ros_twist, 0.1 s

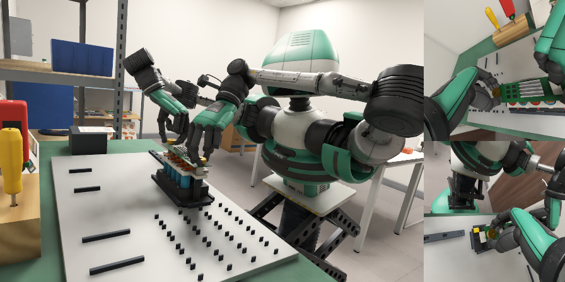R 511 -81 126, 0 -1 -100, -79 62 -1, 21, tips 14 26 125, 24 63 125, 6 62 125, -10 41 66, -21 39 59. L 509 82 127, 0 0 -100, -92 -39 0, 20, tips 15 -29 124, 24 -64 126, 6 -64 125, -10 -40 66, -22 -39 59. Base. Camera 821 587 313, -54 -81 -24, -84 52 13

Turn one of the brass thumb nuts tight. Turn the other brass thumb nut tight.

right_twist: {linear: {x: -0.004, y: 0.004, z: -0.003}, angular: {x: 0.00, y: 0.00, z: -1.65}}
right_gripper: {position: 0.005}
right_thumb: {thumb_x: 0.002, thumb_y: 0.040, thumb_z: -0.011}
right_index: {index_x: -0.011, index_y: -0.018, index_z: -0.012}
right_middle: {middle_x: 0.000, middle_y: -0.011, middle_z: -0.007}
right_ring: {ring_x: 0.000, ring_y: 0.000, ring_z: -0.013}
right_little: {little_x: -0.003, little_y: 0.010, little_z: -0.021}
left_twist: {linear: {x: 0.005, y: 0.008, z: 0.005}, angular: {x: 0.03, y: -0.04, z: -1.69}}
left_gripper: {position: 0.003}
left_thumb: {thumb_x: 0.002, thumb_y: -0.033, thumb_z: -0.005}
left_index: {index_x: -0.001, index_y: 0.017, index_z: -0.006}
left_middle: {middle_x: 0.000, middle_y: 0.017, middle_z: -0.007}
left_ring: {ring_x: 0.000, ring_y: 0.000, ring_z: 0.000}
left_little: {little_x: 0.000, little_y: 0.000, little_z: 0.000}
cmd_vel: {linear: {x: 0.000, y: 0.000}, angular: {z: 0.00}}
